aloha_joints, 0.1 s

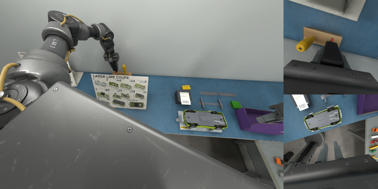R joints 128 54 -127 123 -74 15 -46, 429 -381 1219, 0 0 -100, 34 -94 0, 20. L joints 88 46 -123 61 -59 15 133, 563 528 1006, 0 0 -100, -41 91 0, 42. Torso joints 937. Base. Camera 108 30 1615, 44 22 -87, 45 -89 0
[1.543, 0.807, -2.152, 1.062, -1.024, 0.261, 2.327, 0.38, 2.230, 0.947, -2.218, 2.148, -1.296, 0.262, -0.801, 0.18, 0.937, 0.000, 0.000, 0.000]

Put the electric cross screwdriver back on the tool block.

[1.505, 0.800, -2.143, 1.043, -0.996, 0.253, 2.325, 0.29, 2.232, 0.950, -2.218, 2.152, -1.297, 0.262, -0.801, 0.18, 0.937, 0.000, 0.000, 0.001]
